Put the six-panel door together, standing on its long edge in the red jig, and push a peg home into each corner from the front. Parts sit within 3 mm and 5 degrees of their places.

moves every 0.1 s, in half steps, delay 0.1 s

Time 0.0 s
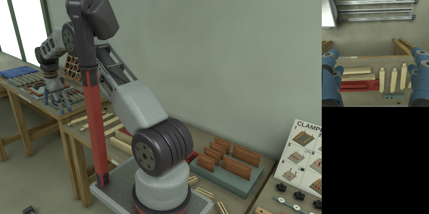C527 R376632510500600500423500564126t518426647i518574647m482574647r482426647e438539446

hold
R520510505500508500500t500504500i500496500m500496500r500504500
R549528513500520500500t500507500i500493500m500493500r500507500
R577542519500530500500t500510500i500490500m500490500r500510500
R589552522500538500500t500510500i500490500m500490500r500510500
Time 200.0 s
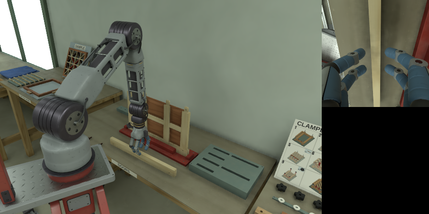C527 R473704518500600500560500580032t519476647i518524647m482525647r482475647e465549502

R500522500t500506500i500494500m500495500r500505500
Rt500506500i500493500m500495500r500505500
Rt500506500i500494500m500495500r500505500
R500500500t500506500i500497499m500495500r500505500
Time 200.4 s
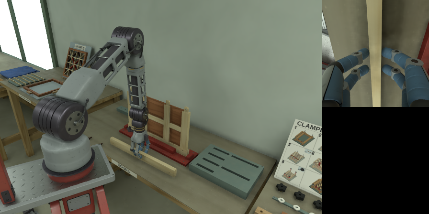C527 R473708518500600500560499580019t519483647i518518647m482520647r482480647e465552503

Rt500500499i500499499m500495500r500505500
Rm500499500r500506500
Rt500508497i500489496m500492497r500508497
Rt500519493i500475489m500478490r500522490
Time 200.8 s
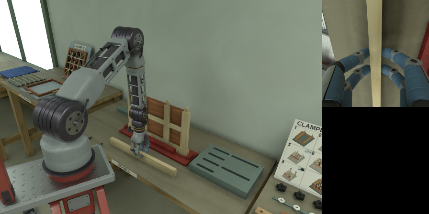C527 R473708518500600500560499580018t519484647i518518647m482517647r482484648e465552503

Rt500527487i500463480m500465481r500534480
R500494500t500528485i500461477m500463478r500536478
R500468500m500463478
R500436500
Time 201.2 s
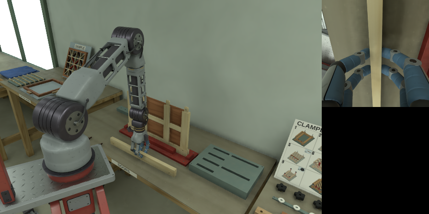C527 R473707518500600500560500580013t519487646i518516647m482516646r482486646e465550503

R502410502
R502398504
R505394510
R509396517
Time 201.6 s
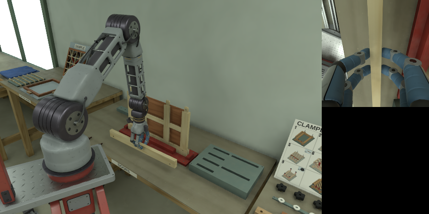C527 R474691518500600501560499580013t519487646i518516647m482515646r482486646e461537496

R512400525
R516402531500502502500
R519406541
R523408546500502500500
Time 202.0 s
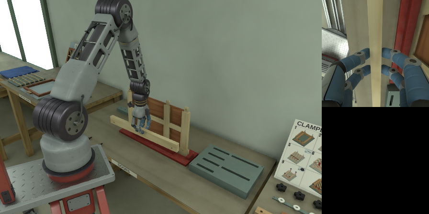C527 R477667524500600501561500579013t519487646i518516647m482515646r482486646e455520483

R525408550
R527408550500502500500
R525410550
R525412550500502500500
